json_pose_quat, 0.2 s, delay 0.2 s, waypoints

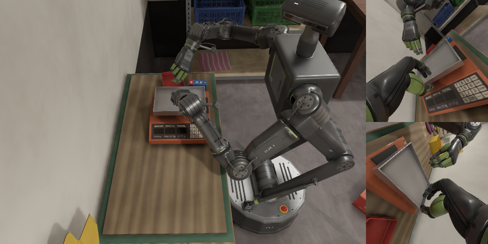R 507 -127 186, 57 -2 -82, 8 100 3, 23, tips 15 28 124, 23 65 125, 6 65 125, -10 40 66, -21 39 60. L 483 62 176, 20 -22 -96, -6 97 -23, 23, tips 15 -28 124, 24 -66 126, 7 -65 125, -10 -40 66, -21 -39 60. Base. Camera 476 880 1012, 1 -66 -75, -100 2 -3
{"right": {"position": [0.507, -0.127, 0.186], "rotation": [0.299, 0.042, 0.953, 0.002], "gripper": 0.023, "thumb": [0.015, 0.028, 0.124], "index": [0.023, 0.065, 0.125], "middle": [0.006, 0.065, 0.125], "ring": [-0.010, 0.040, 0.066], "little": [-0.021, 0.039, 0.060]}, "left": {"position": [0.483, 0.062, 0.176], "rotation": [0.095, -0.041, 0.988, -0.113], "gripper": 0.023, "thumb": [0.015, -0.028, 0.124], "index": [0.024, -0.066, 0.126], "middle": [0.007, -0.065, 0.125], "ring": [-0.010, -0.040, 0.066], "little": [-0.021, -0.039, 0.060]}, "base": [0.000, 0.000, 0.000]}

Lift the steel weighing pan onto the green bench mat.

{"right": {"position": [0.499, -0.126, 0.168], "rotation": [0.180, 0.035, 0.982, 0.032], "thumb": [0.015, 0.027, 0.124], "index": [0.024, 0.066, 0.126], "middle": [0.006, 0.066, 0.125], "ring": [-0.010, 0.041, 0.066]}, "left": {"position": [0.496, 0.043, 0.169], "rotation": [0.117, -0.006, 0.990, -0.076], "middle": [0.006, -0.066, 0.125]}}
